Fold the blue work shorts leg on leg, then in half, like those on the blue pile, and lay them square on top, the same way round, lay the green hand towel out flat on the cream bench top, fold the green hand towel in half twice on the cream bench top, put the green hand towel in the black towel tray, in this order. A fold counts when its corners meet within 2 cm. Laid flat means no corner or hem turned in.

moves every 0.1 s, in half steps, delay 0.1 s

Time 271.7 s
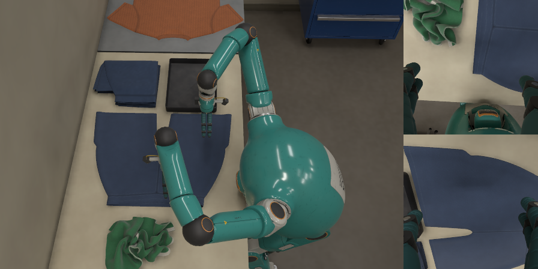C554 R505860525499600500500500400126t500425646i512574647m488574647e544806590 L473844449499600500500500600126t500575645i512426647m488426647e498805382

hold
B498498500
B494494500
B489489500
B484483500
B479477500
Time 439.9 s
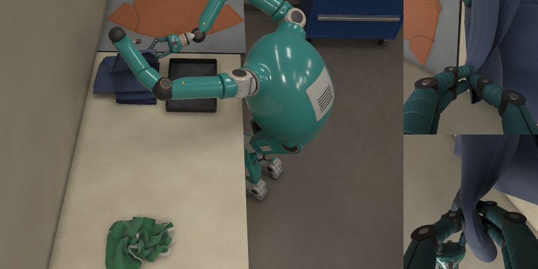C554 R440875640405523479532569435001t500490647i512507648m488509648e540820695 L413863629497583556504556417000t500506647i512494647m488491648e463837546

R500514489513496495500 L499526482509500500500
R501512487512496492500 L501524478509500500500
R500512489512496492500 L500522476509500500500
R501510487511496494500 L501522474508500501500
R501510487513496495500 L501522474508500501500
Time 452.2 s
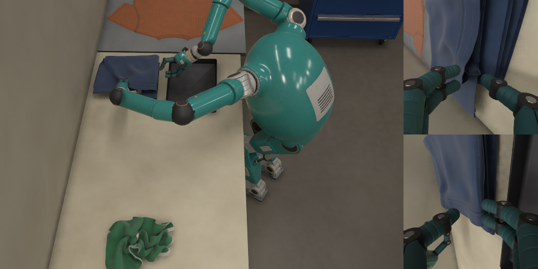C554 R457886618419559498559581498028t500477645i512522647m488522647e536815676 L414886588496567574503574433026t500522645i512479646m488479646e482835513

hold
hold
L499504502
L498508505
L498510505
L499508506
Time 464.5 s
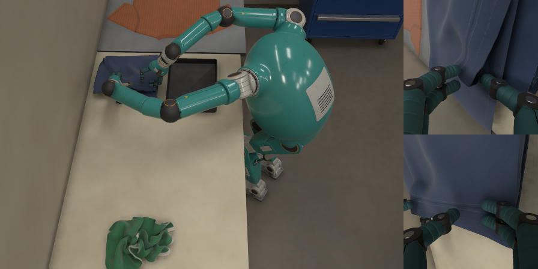C554 R435895610443582500582557499028t500476645i512522647m488522647e527838655 L402893604496567574503574433026t500522646i512479646m488479646e470848526

L496498498
hold
hold
hold
L500500496
L500500491
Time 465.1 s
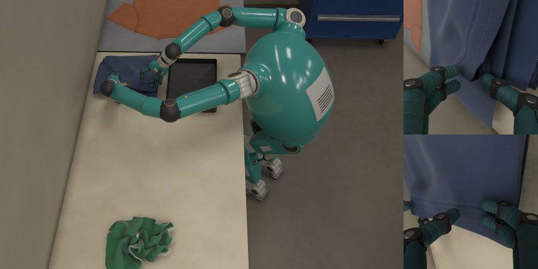C554 R435895610443582500582557499028t500476645i512522646m488522647e527838655 L401892604496567574503574433026t500522646i512479646m488479646e469848526

L498500484
Ri500501501 L498500479
L500498476
L503500473
L510502474
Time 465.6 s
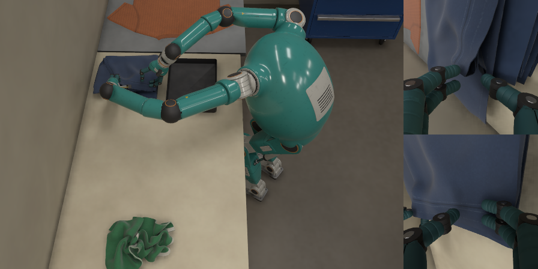C554 R435895610443582500582557499028t500476645i512522647m488522647e527838655 L401892599496567574503574433026t500522646i512479646m488479646e471847525

L515502476
L521502483
L527504488
L529504493
L529504500
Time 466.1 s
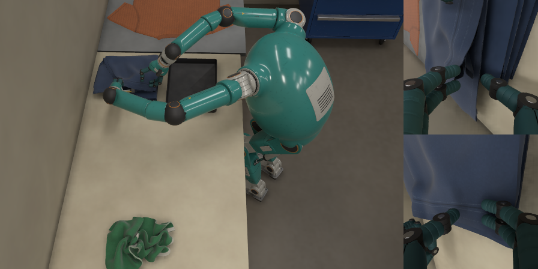C554 R435895610443582500582557499028t500476645i512522647m488522647e527838655 L406892594496567574503574433026t500522646i512479646m488479646e475844519

L525504503
L520504505
L515502505
L509502504
Rm500503500 L505500502
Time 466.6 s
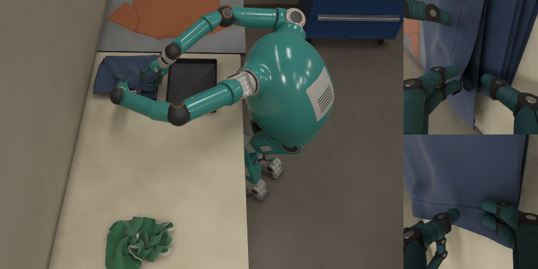C554 R435895610443582500582557499028t500476645i512522647m488522647e527838655 L412893594496567574503574433026t500522646i512479646m488479646e478840516

L502500501
L500500500502500501500
hold
Ri500502500
Lt500505500i500496500m500496500
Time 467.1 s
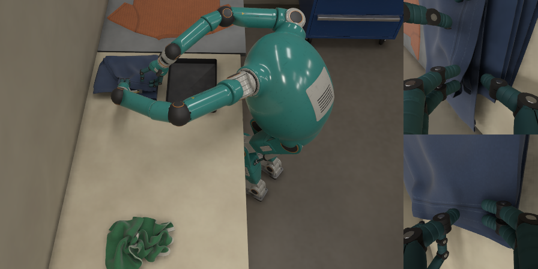C554 R435895610443582501582557499028t500476645i512522647m488522646e527838655 L413893595496567575503575434026t500522646i512479646m488479646e479840515

Rm500502501 L498500504498500499500t500506500i500494500m500494500
L498500505t500506500
L498498510
L498498510498500499500
Ri500501500 L498498510
L499500513497500501500
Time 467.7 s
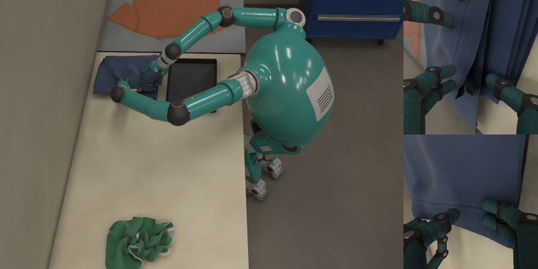C554 R435895610443582501582557499028t500476645i512522646m488522646e527838655 L412893596497568574503574433038t500529646i512473646m488473646e478841516

L499500513496500500500
L499500513
L499500513
Rm500502501 L500500511
L500500511498500499500
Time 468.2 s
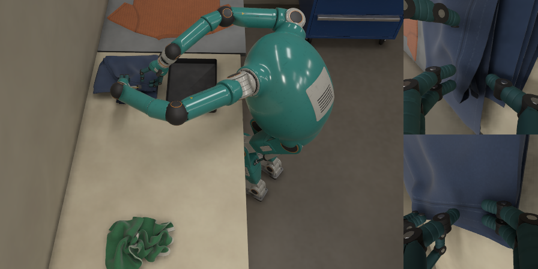C554 R435895610443582501582557499028t500476645i512522646m488522646e527838655 L412893600496569572503572431039t500529646i512473646m488473646e476842518

L499500513
Ri500502501 L499502513
L498502510
L498502510
Ri500501501 L500502511
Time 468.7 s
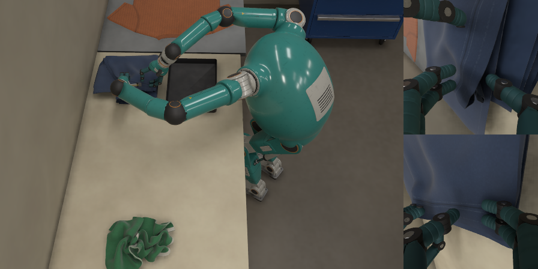C554 R435895610443582500582557499028t500476645i512522647m488522647e527838655 L412893603497570572504572430039t500529646i512473646m488473646e475843519

L501502512
L500500511
L499500513
L499502513
Rm500503501 L500502511
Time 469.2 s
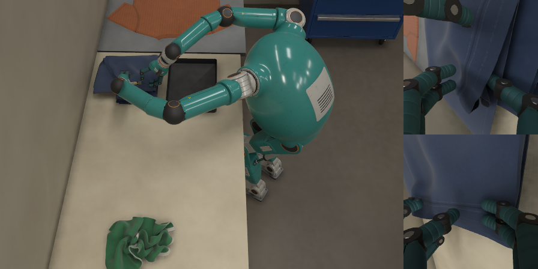C554 R435895610443582501582557499028t500476645i512522647m488522647e527838655 L412894606497570572504572430039t500529646i512473646m488473646e474844521

L500500511
Ri500502500 L500500511
L499500513
L497500512
L498500510
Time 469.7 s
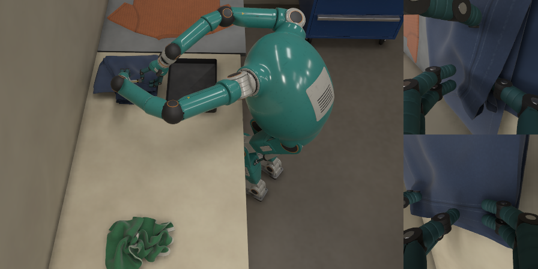C554 R435895610443582501582557499028t500476645i512522647m488522647e527838655 L411894609497570571504572430039t500529646i512473646m488473646e472846522

L500500511
L500500511
Rm500502500 L500500511
L500500511
Ri500501499 L499500508
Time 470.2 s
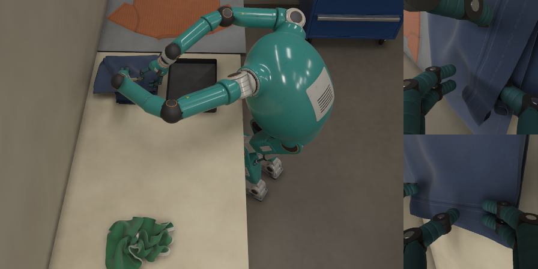C554 R435895610443582501582557499028t500476645i512522647m488522647e527838655 L411894612497570571504572430039t500529646i512473646m488473646e471846524

hold
Ri500501500 Lt500499500
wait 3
L497502501
Ri500501501 L495502502
L491502505
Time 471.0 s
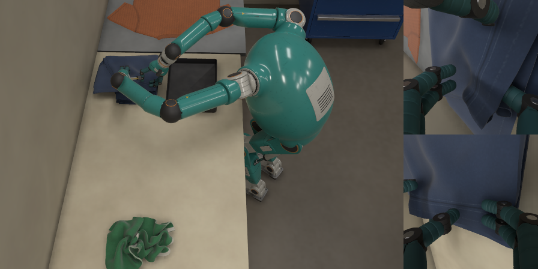C554 R435895610443582500582557499028t500476645i512522646m488522646e527838655 L411894613497570572504572430038t500528646i512473646m488473646e471847525

Rm500503501 L489500504
L489500504
L488502501
L488502501502500501500
L488500501
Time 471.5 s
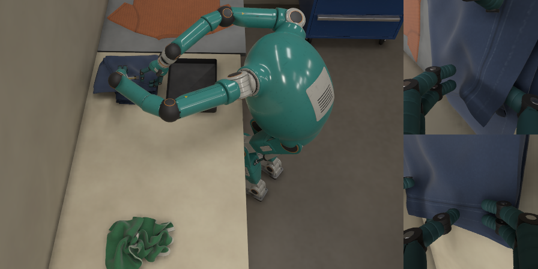C554 R435895610443582501582557499028t500476645i512522647m488522647e527838655 L408894614497570572504572430038t500528646i512473646m488473646e469848527

L487500501
L488500501t500500499
L488502501499500502500
L488500501
L487500499
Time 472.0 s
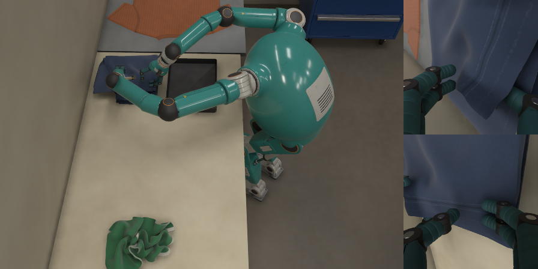C554 R435895610443582501582557499028t500476645i512522647m488522647e527838655 L405894614496569572503572431039t500528645i512473646m488473646e468850529

L487500499
L489500500t500500501
L489500500
L488500497
L488500497
